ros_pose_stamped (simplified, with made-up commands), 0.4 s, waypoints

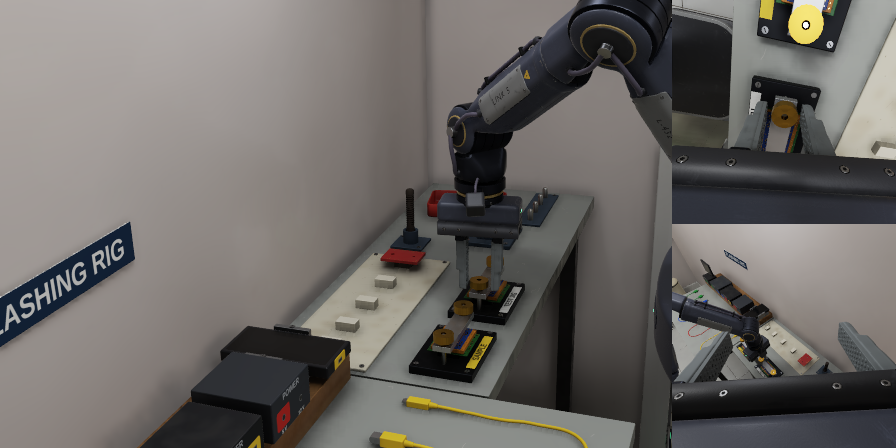R 326 -115 583, 59 69 -41, 77 -64 1, 110. L 405 190 53, 0 0 -100, 99 11 0, 34. Camera 69 1428 619, 38 -86 -35, -92 -39 -5
right_pose: {position: {x: 0.3262, y: -0.1147, z: 0.5834}, orientation: {x: -0.760, y: -0.357, z: -0.495, w: 0.225}}
right_gripper: {position: 0.1100}
left_pose: {position: {x: 0.4051, y: 0.1898, z: 0.0534}, orientation: {x: 0.667, y: 0.745, z: -0.001, w: 0.000}}
left_gripper: {position: 0.0337}

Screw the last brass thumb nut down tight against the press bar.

right_pose: {position: {x: 0.3263, y: -0.1146, z: 0.5834}, orientation: {x: -0.760, y: -0.357, z: -0.495, w: 0.225}}
left_pose: {position: {x: 0.4051, y: 0.1898, z: 0.0538}, orientation: {x: 0.258, y: 0.966, z: -0.001, w: 0.000}}
